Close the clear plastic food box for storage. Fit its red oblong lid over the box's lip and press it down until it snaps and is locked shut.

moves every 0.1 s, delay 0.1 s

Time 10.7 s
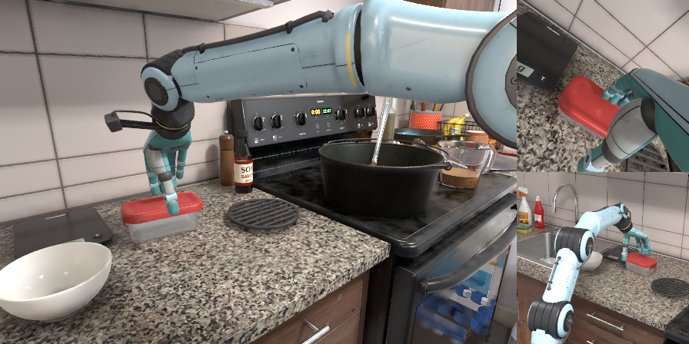C516 R452556399505600504451499587107t518493648i525618649m505619649r485619645l467619624e558499312

R502515495
R501517498
R501520499
R501522499
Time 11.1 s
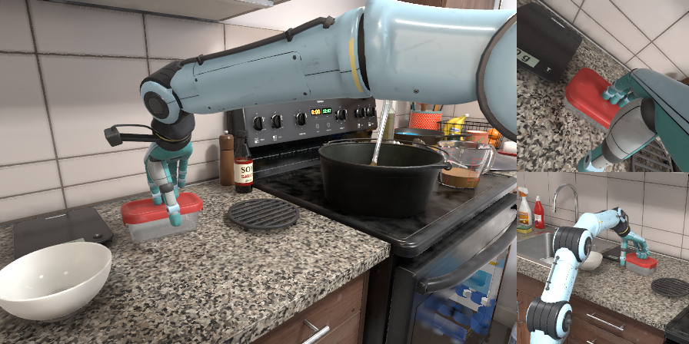C516 R453561398506600504451499587107t518493648i525618649m505619649r485619645l467619624e558498310

R501527499
R501531499
R501532499i501500500
Rm501499502
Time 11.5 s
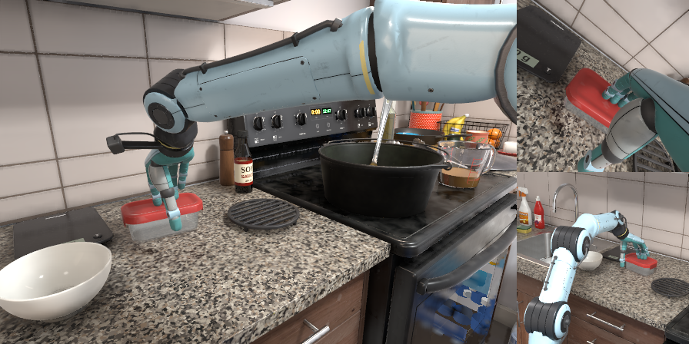C516 R453562397503600509451494587108t518493648i524619649m504620648r485619645l467619624e560497309

hold
Rm502498503
Ri502499500
hold
